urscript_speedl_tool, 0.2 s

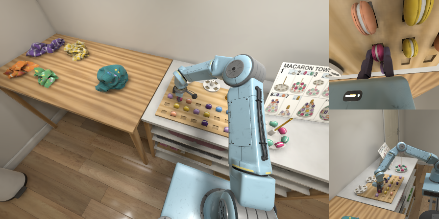R 92 682 558, 0 100 0, -33 0 -94, 24. Base. Camera 711, 0 82 57, 100 0 0

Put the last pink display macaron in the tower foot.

speedl(in_tool([0.000, 0.000, 0.000, 0.00, 0.00, 0.00]), a=5)
rq_move(191)
set_base([0.000, 0.000, 0.00])
